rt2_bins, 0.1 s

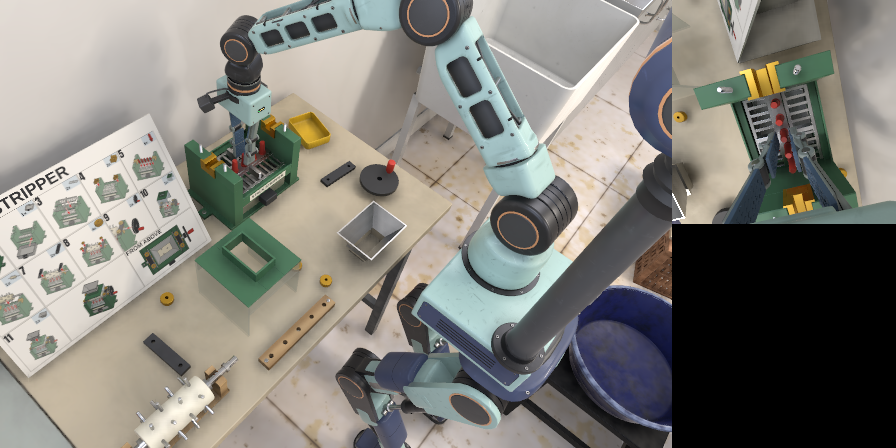R 598 111 878, 0 1 -100, 100 0 0, 20. Base. Camera -7 683 1749, 31 -52 -80, -75 -64 13

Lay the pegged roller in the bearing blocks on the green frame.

0 126 131 144 128 128 124 144 128 128 128
